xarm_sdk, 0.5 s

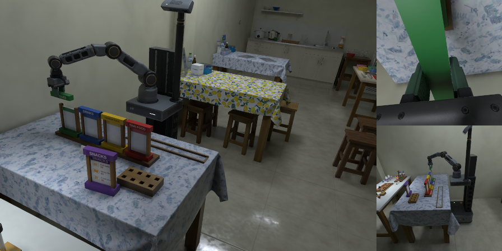R 545 -318 269, -1 0 -100, 100 1 -1, 32. Base. Camera 1617 1017 839, -83 -36 -42, -43 90 8
arm.set_servo_cartesian([545.1, -317.6, 268.9, -179.6, 0.0, 90.7])
arm.set_gripper_position(285)
base.move(0.0, 0.0, 0.0)

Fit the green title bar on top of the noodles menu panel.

arm.set_servo_cartesian([581.2, -284.8, 254.9, -179.7, -0.2, 90.7])
arm.set_gripper_position(0)
